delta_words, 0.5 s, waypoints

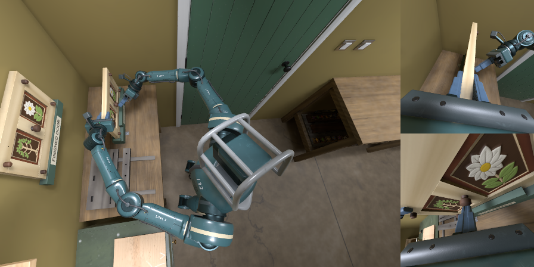R -333 971 514, -61 56 -56, -10 64 76, 0. L -367 873 398, -13 52 84, 99 0 15, 22. Base. Camera 1132, 12 93 34, 99 -13 0

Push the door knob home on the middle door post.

R right 30 away 10 tipnear 1 cw 1 tipleft 2 open 40 L right 2 away 3 tipaway 1 cw 1 close 12 B500500501
